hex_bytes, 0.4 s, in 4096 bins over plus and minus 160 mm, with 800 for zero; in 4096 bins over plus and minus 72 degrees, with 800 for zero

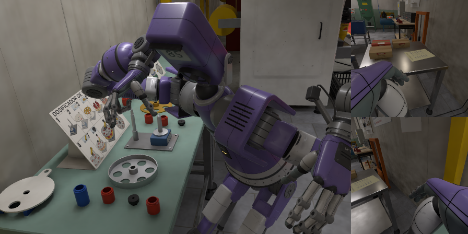R -140 332 710, 25 79 -56, -90 -3 -44, 96, tips 15 -11 123, 23 104 125, 6 105 125, -10 40 66. L 181 381 415, -56 82 13, 22 0 98, 96, tips 15 12 123, 21 -106 124, 4 -106 125, -13 -107 122. Base. Camera 713, -3 43 90, 100 8 0

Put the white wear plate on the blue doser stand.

581B2D7E07DD7D48590498018068007F67FF8048007F3800800800800800800800800800800000800800800800800800800800800800800800800800800
